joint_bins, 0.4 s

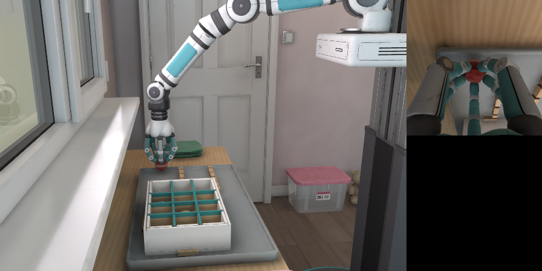R joints 13 87 51 0 42 -146, 699 -150 796, 0 0 -100, -68 73 0, 30, tips 0 -22 146, 21 -7 146, 14 19 146, -13 18 147, -22 -7 146. Torso joints 877. Base. Camera 512 1178 1256, 2 -96 -27, -100 -2 -1

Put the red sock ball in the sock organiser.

120 85 174 128 124 136 22 128 128 128 128 128 128 128 128 128 128 128 128 128 128 128 128 128 128 128
